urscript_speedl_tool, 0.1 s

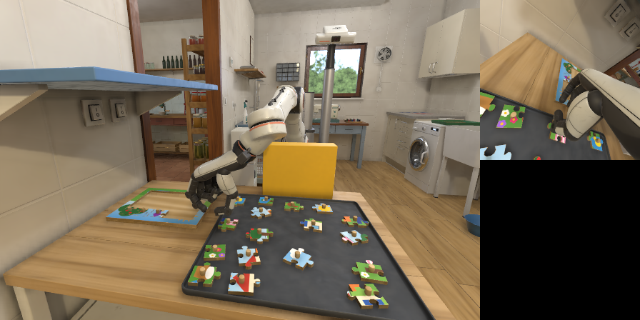R -84 318 603, -6 100 2, -93 -6 35, 10, tips 24 44 155, 25 89 156, 8 62 105, -14 57 94, -31 55 84. Base. Camera 377, 0 26 97, 100 1 0

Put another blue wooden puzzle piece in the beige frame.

speedl(in_tool([0.033, -0.232, -0.007, 0.00, 0.03, -0.39]), a=5)
rq_move(236)
set_thumb([0.000, 0.000, 0.000])
set_index([0.000, 0.000, 0.000])
set_middle([0.000, 0.000, 0.000])
set_ring([0.000, 0.000, 0.000])
set_little([0.000, 0.000, 0.000])
set_base([0.000, 0.000, 0.00])
